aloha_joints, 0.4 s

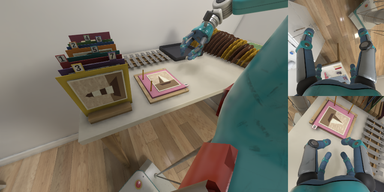R joints -14 76 1 87 123 -77 20, 308 -503 67, 14 69 -72, 81 -49 -32, 40, tips 0 -27 123, 27 0 123, 0 27 123, -27 0 123. L joints 81 105 -58 110 -67 103 -62, 343 467 347, 0 1 -100, 0 -100 -1, 126, tips 0 73 123, 73 0 123, 0 -73 123, -73 0 123. Torso joints 475. Base. Head -45 46. Camera 133 -57 248, 49 -49 -72, -71 -71 0
[1.406, 1.830, -1.020, 1.913, -1.173, 1.796, -1.083, 1.00, 0.000, 0.073, 0.123, 0.073, 0.000, 0.123, 0.000, -0.073, 0.123, -0.073, 0.000, 0.123, -0.245, 1.326, 0.020, 1.524, 2.144, -1.350, 0.352, 0.32, 0.000, -0.027, 0.123, 0.027, 0.000, 0.123, 0.000, 0.027, 0.123, -0.027, 0.000, 0.123, 0.475, 0.000, 0.000, 0.000, -0.786, 0.802]

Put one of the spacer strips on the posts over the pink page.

[1.406, 1.829, -1.020, 1.912, -1.173, 1.797, -1.083, 1.00, 0.000, 0.073, 0.123, 0.073, 0.000, 0.123, 0.000, -0.073, 0.123, -0.073, 0.000, 0.123, 0.114, 1.356, -0.179, 1.411, 1.908, -1.504, 0.172, 0.32, 0.000, -0.027, 0.123, 0.027, 0.000, 0.123, 0.000, 0.027, 0.123, -0.027, 0.000, 0.123, 0.475, 0.000, 0.000, 0.000, -0.784, 0.801]
